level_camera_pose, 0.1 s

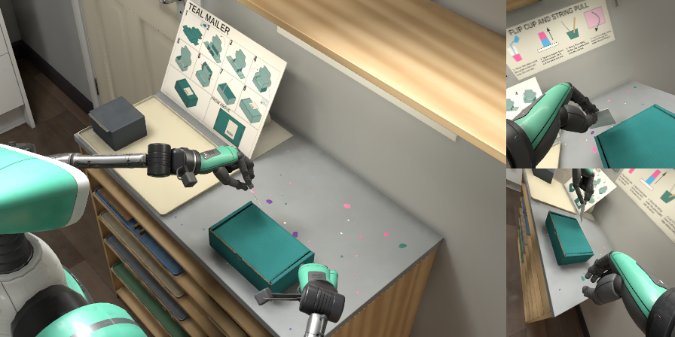R 114 1133 772, -1 99 13, 6 -13 99, 14, tips 15 33 124, 21 62 125, 4 62 126, -13 63 122, -28 65 109. L -9 1094 1064, 55 83 -2, -72 46 -53, 0, tips 15 -40 124, 24 -49 125, 7 -53 125, -10 -43 56, -22 -42 51. Base. Camera 2083, 0 70 71, 100 -1 0
R528783443499599513506487599014t500500500i500500500m500500500r500500500l500500500 L498773516555583498428546447000t500500500i500500500m500500500r500500500l500500500 B500500500

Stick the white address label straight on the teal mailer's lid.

R531782457496599511499489599014r500501500 L503774505560579511441553440000t503487495i499504498m499505498r500501500l501501501
